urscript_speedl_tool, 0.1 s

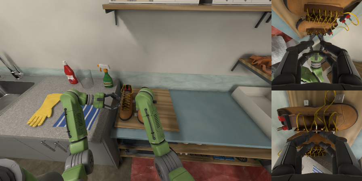R 30 564 483, -6 83 56, 0 56 -83, 15, tips 18 -15 146, 18 16 147, -18 15 147, -18 -15 147. L -113 493 438, 85 44 30, 1 -56 83, 15, tips 19 15 146, 18 -15 146, -18 -15 147, -18 15 147. Base. Camera 723, 0 67 74, 100 -1 0

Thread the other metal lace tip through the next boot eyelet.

speedl(in_tool([-0.048, 0.002, 0.017, 0.00, 0.66, -0.01]), a=5) # right
rq_move(226) # right
set_thumb([0.000, 0.000, 0.000]) # right
set_index([0.000, 0.000, 0.000]) # right
set_middle([0.000, 0.000, 0.000]) # right
set_ring([0.000, 0.000, 0.000]) # right
speedl(in_tool([0.000, 0.000, 0.000, 0.00, 0.00, 0.00]), a=5) # left
rq_move(226) # left
set_thumb([0.000, 0.000, 0.000]) # left
set_index([0.000, 0.000, 0.000]) # left
set_middle([0.000, 0.000, 0.000]) # left
set_ring([0.000, 0.000, 0.000]) # left
set_base([0.000, 0.000, 0.00])
